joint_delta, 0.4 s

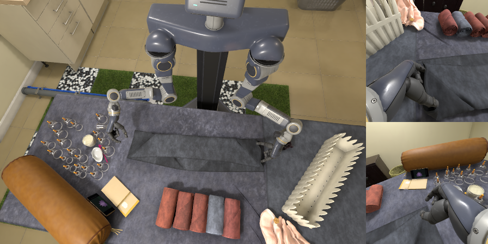R joints 71 7 -5 103 49 -86 1, 383 -431 155, 43 56 -71, 75 -66 -6, 17, tips 15 24 124, 15 69 125, 6 44 74, -10 40 66, -22 39 60. L joints 36 -1 23 93 39 -94 -25, 320 332 28, -5 -63 -78, -93 -25 26, 60, tips 15 4 125, 15 -99 126, 7 -43 74, -10 -40 66, -21 -39 59. Torso joints 479. Camera 653 18 1135, -38 -13 -92, -16 99 -7

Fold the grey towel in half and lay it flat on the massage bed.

R500500500500500500500501t500499501i499500500m500500500r500500500l500499499 L482502481517461512615485t500493500i500506501m500500498r500500498l501500498
